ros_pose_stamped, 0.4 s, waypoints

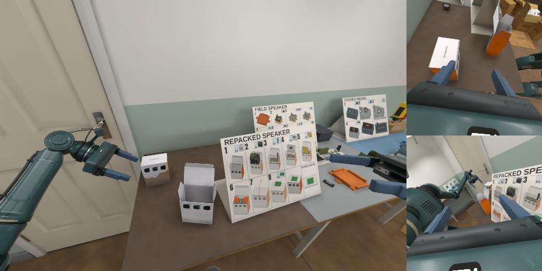R 349 -301 304, 21 98 -7, 94 -22 -27, 110. L 465 292 161, 15 -79 -59, -98 -18 -1, 84. Base. Camera 119 6 514, 86 5 -51, 6 -100 0
right_pose: {position: {x: 0.3490, y: -0.3015, z: 0.3041}, orientation: {x: -0.626, y: -0.378, z: -0.466, w: 0.498}}
right_gripper: {position: 0.1100}
left_pose: {position: {x: 0.4654, y: 0.2923, z: 0.1608}, orientation: {x: 0.684, y: -0.572, z: 0.352, w: 0.286}}
left_gripper: {position: 0.0840}
base: {forward: 0.0000, left: 0.0000, turn_left: 0.000}

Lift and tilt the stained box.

right_pose: {position: {x: 0.3492, y: -0.3014, z: 0.3037}, orientation: {x: -0.626, y: -0.378, z: -0.466, w: 0.498}}
left_pose: {position: {x: 0.5233, y: 0.3463, z: 0.1296}, orientation: {x: 0.708, y: -0.498, z: 0.407, w: 0.291}}
